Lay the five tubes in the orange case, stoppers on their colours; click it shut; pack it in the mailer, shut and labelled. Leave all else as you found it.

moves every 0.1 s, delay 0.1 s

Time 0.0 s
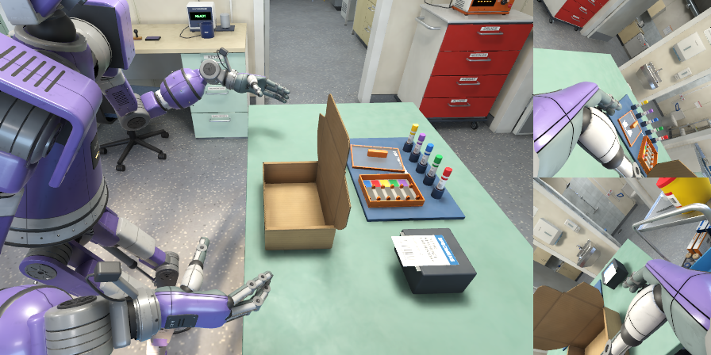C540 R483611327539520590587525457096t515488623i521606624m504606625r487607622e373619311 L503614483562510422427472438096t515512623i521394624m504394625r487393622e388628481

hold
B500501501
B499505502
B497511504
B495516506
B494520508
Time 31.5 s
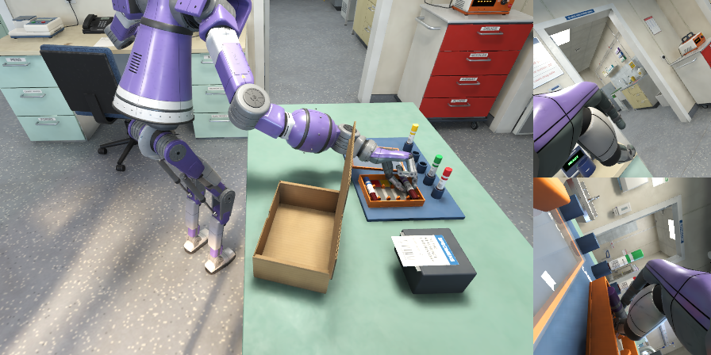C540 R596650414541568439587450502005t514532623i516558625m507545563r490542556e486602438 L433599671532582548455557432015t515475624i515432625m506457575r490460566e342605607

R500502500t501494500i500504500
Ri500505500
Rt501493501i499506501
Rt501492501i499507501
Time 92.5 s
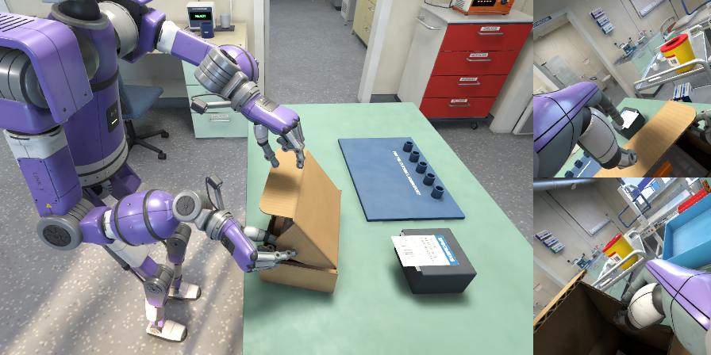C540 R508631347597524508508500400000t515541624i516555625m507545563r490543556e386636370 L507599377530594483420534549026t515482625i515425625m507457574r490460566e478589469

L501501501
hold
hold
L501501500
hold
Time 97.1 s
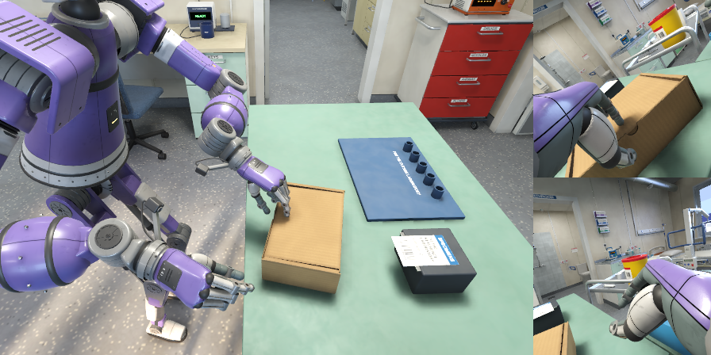C540 R485624326581556519545462419013t515527625i515566626m506544574r490540566e361602327 L502640382530594483419534547025t514480624i515424626m507457574r490460566e468608478

hold
Li501507499
L499502500
Li501507500
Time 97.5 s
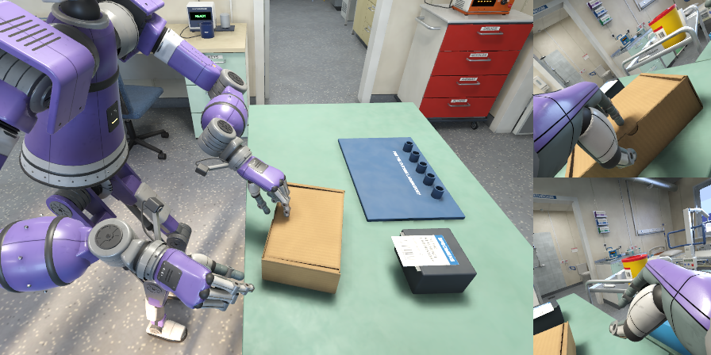C540 R485624326581556519545462419013t515527625i515566626m506544574r490540566e361602327 L502640382530594483419535547024t514480624i515425625m507457574r490460566e468608478

hold
hold
Li501508499
hold
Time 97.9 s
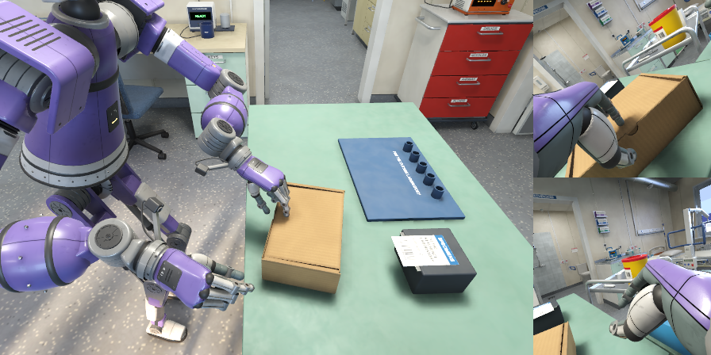C540 R485624326581556519545462419013t515527625i515566626m506544574r490540566e361602327 L502640382530594483419535547024t514480624i515425626m507457574r490460566e468608478

R501500500
R520501502495496501500 L500491501
R547503505488492501500 L501476501501501501500t500499500e509488501
R562502508483490502500 L507469506503507500500t501496500i500505500e515479510
R564502511481489503500 L513474513506514500500e517474522
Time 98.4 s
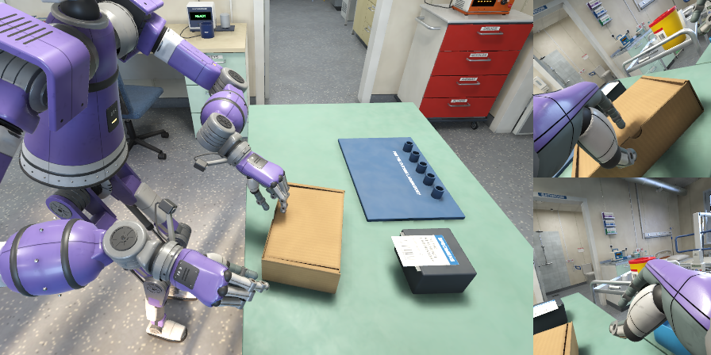C540 R495625327579558519550456425013t515527625i515566626m506544574r490540566e371603324 L502635382530594483419534548021t514480624i516432625m507457574r490460566e469606478

R562500519480488503500 L518480521508522500500t500496500e517468532
R557499527479487502500 L521485525510527500500t500496500
R550501533477486502500 L524487528512529500500t500496500
R541506536478486503500 L525489528512529501500t500499500i500501500
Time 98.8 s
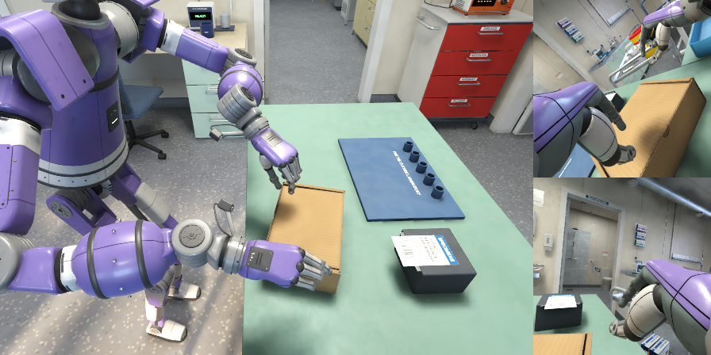C540 R522625334574566514563440451013t515527625i515566626m506544574r490540566e398604322 L509626390526596487438527573015t515476624i515435625m507457574r490460566e477592490

R541512534479487503500 L525488528512530501500t500495499i500506499m500500499r500500499
R547518530480488502500 L525487529512530500500t500498500i499500500m499500500r500500501
R549522523483489502500 L525488528511529500500t500496499i500502499r499500500
R547523518486491502500 L525489527511529500500t500500501i500497501m500500501r500500501
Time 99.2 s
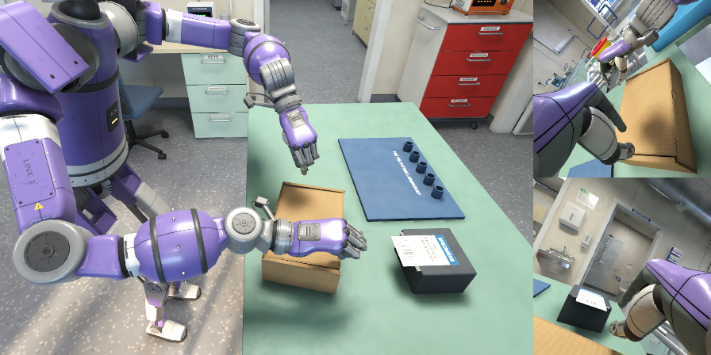C540 R538629346569572507572433481013t515527625i515566626m506544574r490540566e418605329 L518622401522597494471513595010t515472624i515438625m507457573r490460565e481575499

R533516512490494501500 L516491518508521500500
R513507506 L506496507503510500500
R501501501
hold
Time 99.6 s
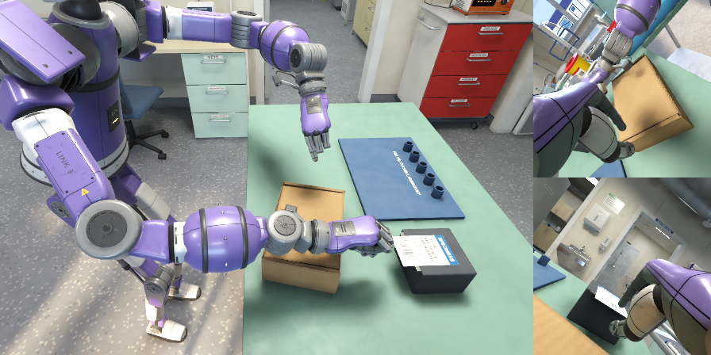C540 R555637352567574501574433502013t515527625i515566626m506544574r490540566e432605338 L527618411521598499506500600010t515471625i515435626m507457574r490460566e482570498

hold
L500500500
R501501500
R501501500
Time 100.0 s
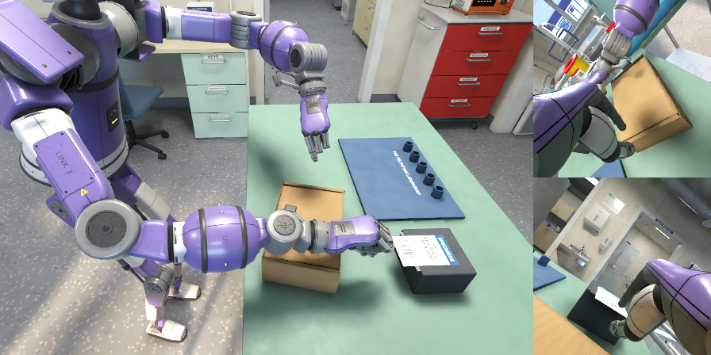C540 R555637352567574501574433501013t515527625i515566626m506544574r490540566e432605338 L526618411521598499506500600010t515471625i515435626m507457574r490460566e482571498

hold
hold
R512502500500500498500t500501500
R523505500500499497500
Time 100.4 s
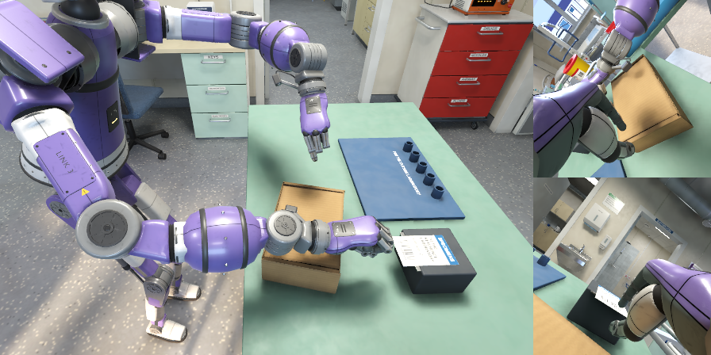C540 R555637352567574501574433501013t515527625i515566626m506544574r490540566e433605338 L526618411521598499506500600010t515471625i515435626m507457574r490460566e482570498

R525506501500499498500
R521504501t500504500i500497500
R515502501t500506500i500494500
R510501501
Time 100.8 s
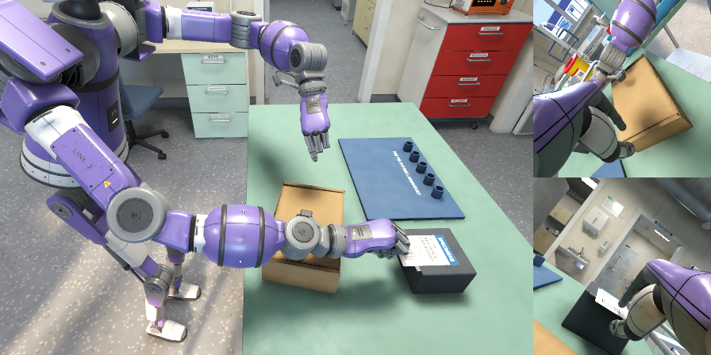C540 R565639352569572502572431502011t515529625i515566626m506544574r490540566e442606349 L526618411521598499506500600010t515471625i515435626m507457574r490460566e482570498

Rt500505500i500494500
Rt500505500i501494500
R500500499t500505500i501494500
Rt500505500i501493500
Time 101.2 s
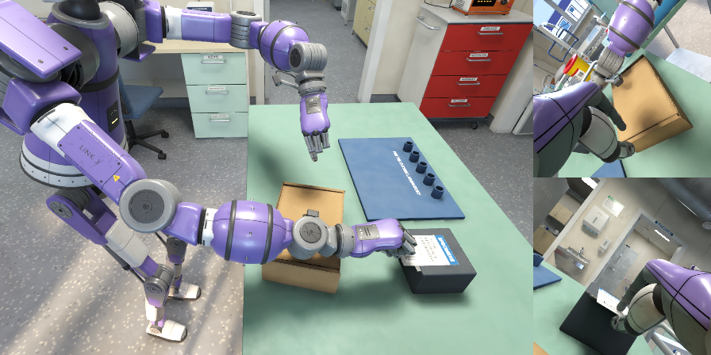C540 R567639352569572502572431502001t515535625i516558626m506544574r490540566e445605353 L526618411521598499506500600010t515471625i515435626m507457574r490460566e482570498

Rt500503499i500496499
R500501500t500507497i501492497m500500499r500500499
Rt501512495i502488495m500500497r500500497
Ri502487495
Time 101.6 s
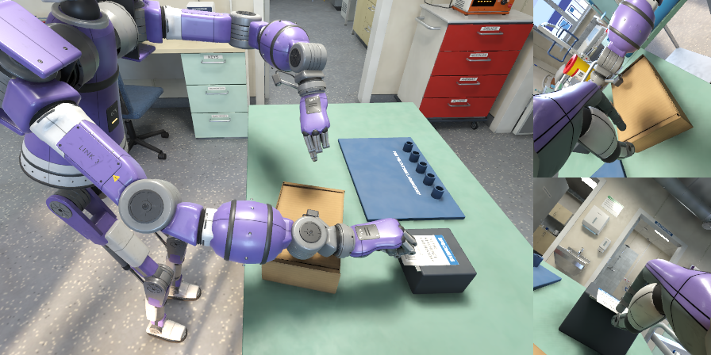C540 R567639352569572502572430502000t515537625i516557626m506544574r490540566e445605353 L526618411521598499506500600010t515471625i515435626m507457574r490460566e482570498

R500501500t501509497m500500497r500500497
Rt501507498m500500497r500500497
R500501500m500500497
R499498500m500500497r500500497
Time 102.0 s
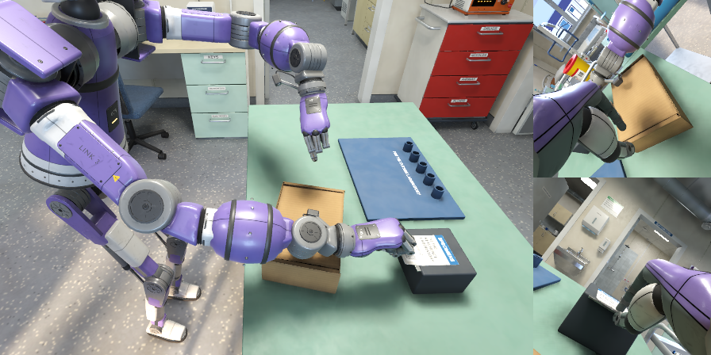C540 R567639352570572502572430502000t515540623i516556626m506544571r490540562e445605353 L526618411521598499506500600010t515471625i515435626m507457574r490460566e482571498

R497491499m500500497r500501497
R494483499500500500500
R489473499m500500497r500501497
R487468501m500500497r500501498
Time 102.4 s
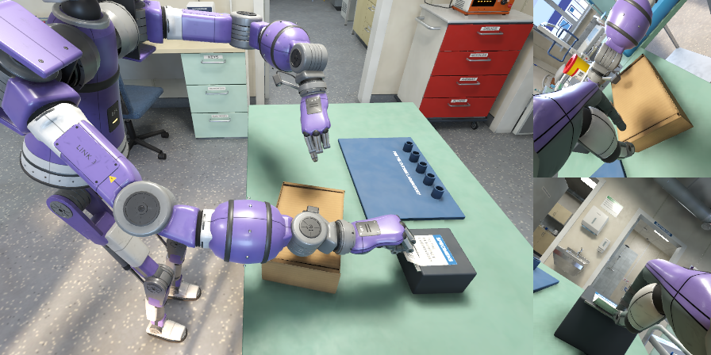C540 R566635352570572501572430502000t516541623i517552625m506544566r490541558e443603348 L526618411521598499506500600010t515471625i515435626m507457574r490460566e482571498

R487464501e489472464
R485463502500501500500m500501498r500501499e489472467
R474472509501504497500t501507498r500501499e479492476
R461482519503507494500e470515486
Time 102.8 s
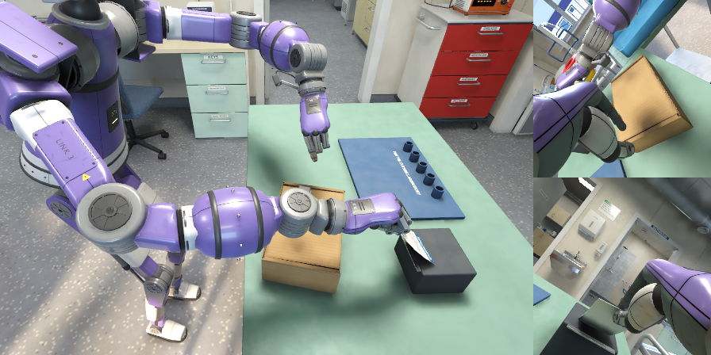C540 R560620352570572501572430501000t515541623i517552625m506544564r490542556e438593333 L526618411521598499506500600010t515471625i515435626m507457574r490460566e482571498

R450493528504512490500e464533497
R444499533504515487500e465541507 L501502498
R447502532504515487500e470540514 L505506490
R451505528504513488500e474535518 L510511482
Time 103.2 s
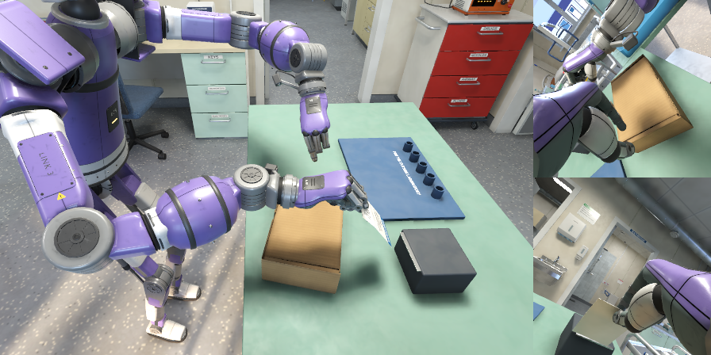C540 R540615363578562492561422487000t515541623i517552625m506545563r490543556e423604331 L526618410521598499506500600010t515471625i515435626m507457574r490460566e482571497

R450506522503511490500e473528515 L513513477
R449507518502509493500e472522511 L512513478
R467505510501505496500 L506507487
R489502504500502498500 L502502496
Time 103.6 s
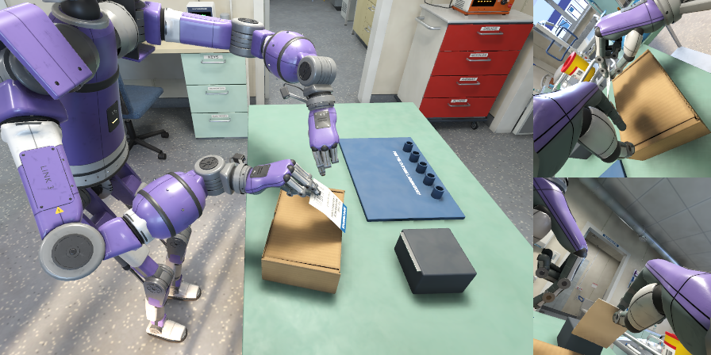C540 R518617373584551481546415474000t515541623i517552625m506545563r490543556e411616336 L531623401520598499506500600010t515471625i515435626m507457574r490460566e483573486

hold
hold
R499511500503502499500 L497503487
R497520500506504499500 L494505473
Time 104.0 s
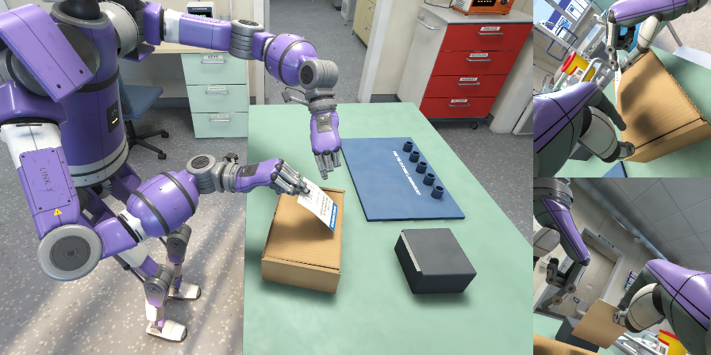C540 R516617374584550480544414473000t515541623i517552625m506545563r490543556e410617337 L532624400521598499506500600010t515471625i515435626m507457574r490460566e483573484

R494522500 L492507468
R492520501 L493507468
R490521503500500500500 L493507468
R491520502e494503502 L493507469
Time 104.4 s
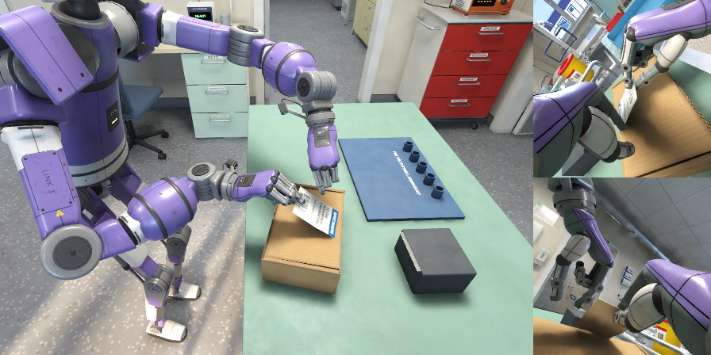C540 R513626375584550480542416467000t515541623i517552625m506545563r490543556e407621341 L529626388521598499506500600010t515471625i515435626m507457574r490460566e483575474

R493518502e496502501 L493509472
R495517501 L494512475
R497511501 L495515482
Rt501506498i501493497 L496517489
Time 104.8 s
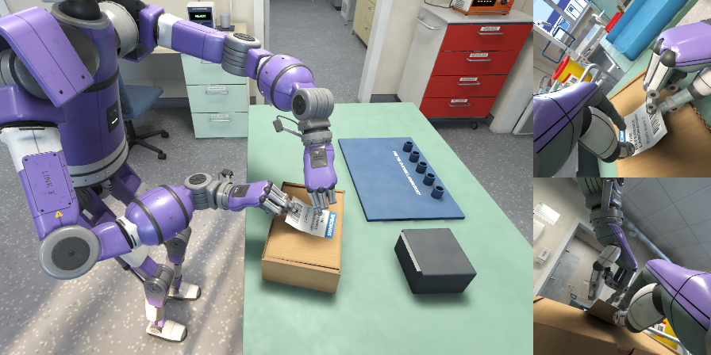C540 R510633375584550480542415467000t515541623i517552625m506545563r490543556e404622342 L526630377521598499506500600010t515471625i515435626m507457574r490460566e480576461

Rt500502499i500498499 L498517495
Rt500499500i500501500 L499515498e497504495
Rt500498500i500501500 L500510500e499501498
Rt500499500i500502500 Le500503499
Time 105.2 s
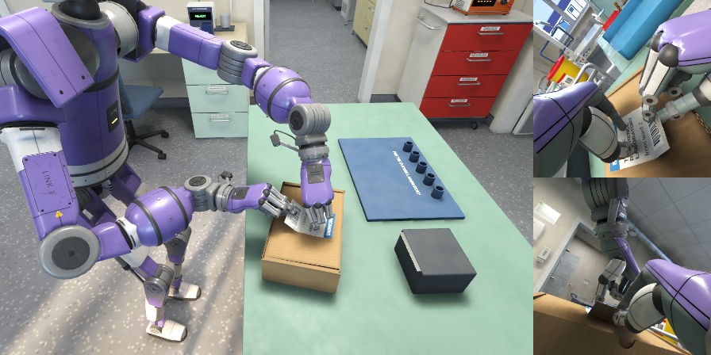C540 R510635376584550480542415467000t515540624i517552625m506545563r490543556e404622342 L524636372521598499506500600011t515472625i515435626m507457574r490460566e478579457

Rt500499499i499504500
Rt501496499i499507500m500500502r500499502 Lt501500499i500499500
Rt501494500i499507501m500501504r500499505
Rt501494500i499506501m500500505r500497506 Li499498500
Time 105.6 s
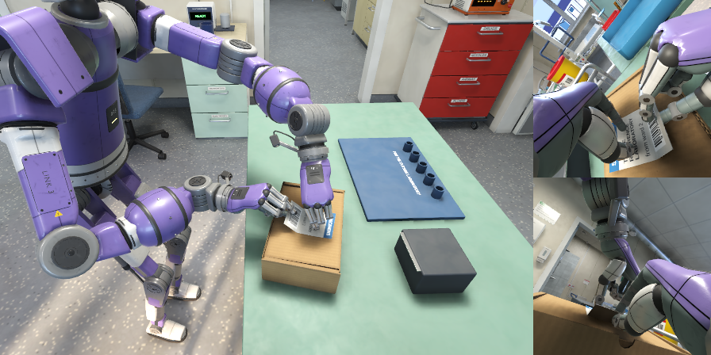C540 R510635376584550480542415467000t515537624i516555624m506545563r490543556e404623342 L524636372521598499506500600011t514472625i515436625m507457574r490460566e478579457

R500499500500499501500t501495501m500498507r500498507 Lt501499500
R502498500496495509500t501496500r500499505 Li500499500
R504497500492491518500t501497501r500500504 Lt501495499i501504499m500500499r500500499
R503496499492491523500m500500502 Lt501490498i501509498m500500497r500500497
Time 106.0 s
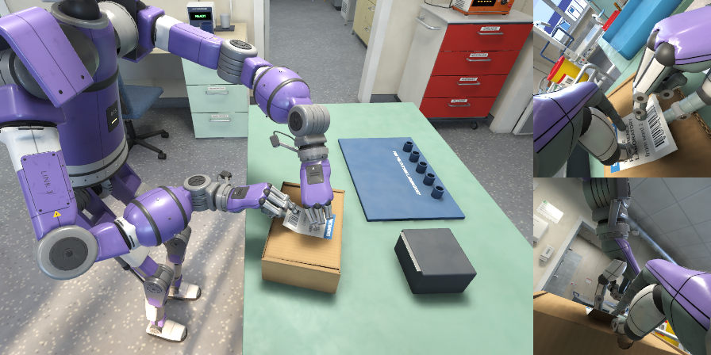C540 R510635376582554481547417470007t514531624i515562625m506543571r490540564e404621340 L524637372521598498506500600012t514473624i515436625m507456574r490460566e478579457

R501496500496493522500m500500502e512480481 Lt502487497i502512497
R495497502499495519500m500500502e511483485 Lm500500497r500500497
R489497502501498515500e505488490 Lt501496499i501506498m500500497r500500497
R484497502502500509500t499500500e498493492 Lt500502501i500498501m500500497
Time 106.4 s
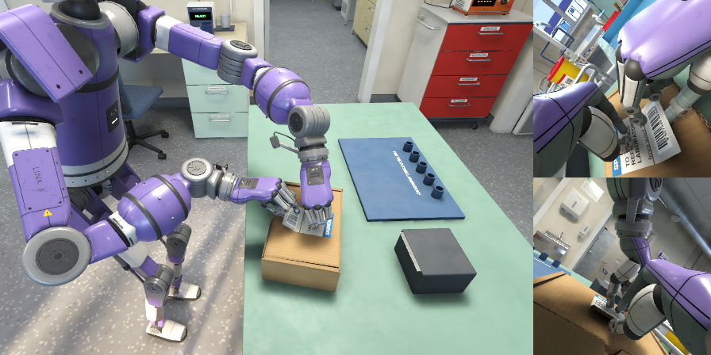C540 R509634376563576485574435482009t517529625i515562625m507543573r490540566e408613332 L524637372521598498506501600000t516461621i517445622m507456571r490460563e478579457

R483497499501499504500t499502500 Lt499505502m500500497r500500497
R487496488500495500500t499503500 Lt499507502i499496502m500500497
R493492475500492497500 Li499495502r500499499
R499493467500490495500 Lt500508502i499494502m499500500
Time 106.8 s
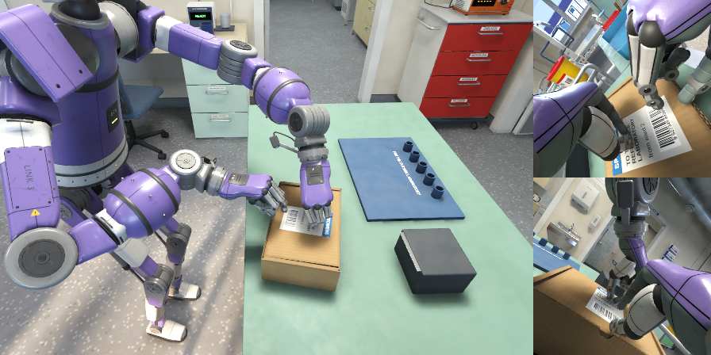C540 R502633375558581488579441484007t515530625i515562625m507543574r490540566e405609327 L524637372521598498506501600000t516461621i517445623m507456568r490460560e478579457

R505497466500490493500 Lt500507502m500500502r500499502
R511504469499492492500 Lt500507502i499493502m500500503r500500503
R513510475499493493500 Lt500507502m500500503
R510515485500496496500e496502501 Lm500500503r500501502
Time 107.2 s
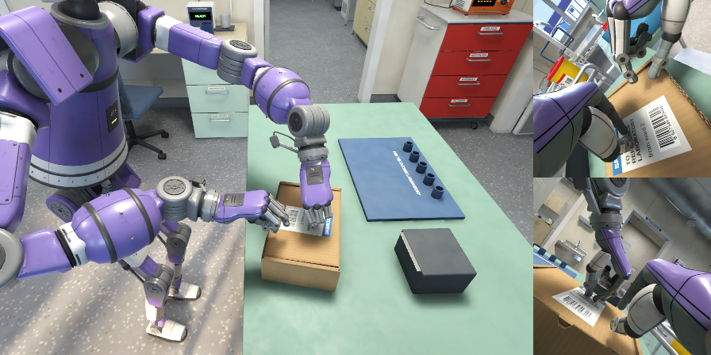C540 R504631361567574496574433495006t515531625i515562625m507543574r490540566e395598318 L524637372521598498506500600000t515463622i517444623m507456569r490459561e478579457

R506517493e500506504 Lt500508502
R503512498 Lm500500502r500500502
R501507500500500500500
Rt500493501 Li499494502
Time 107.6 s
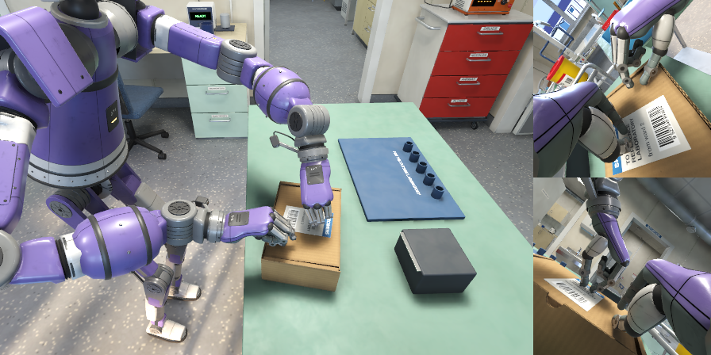C540 R506636357570572498572430498001t515537623i515562625m507543574r490540566e394599319 L524637372521598498506500600000t515465622i517443623m507456572r490460563e478579457

Rt500491502
Rt500489502 L502505501
Rt500488503 L507499501501498501500
Rt500487503 L512494501500497501500m500500501
